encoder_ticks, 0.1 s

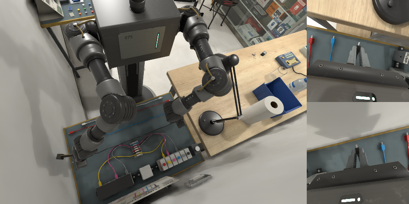R joints 95 -15 133 98 23 3 95, 508 -473 72, 2 -42 -91, -100 -5 1, 11. L joints 96 -3 -133 95 -71 7 97, 468 169 73, -3 42 -91, 100 6 -1, 11. Torso joints 836. Base. Camera 645 -186 1020, -33 22 -92, 32 94 11
3133,1880,3558,3160,2314,2082,3131,11,3141,2018,535,3126,1237,2126,3154,11,836,0,0,2048

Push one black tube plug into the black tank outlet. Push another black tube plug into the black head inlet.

3130,1898,3556,3051,2319,2165,3157,0,3146,2006,504,3009,1251,2174,3056,0,834,0,0,2048
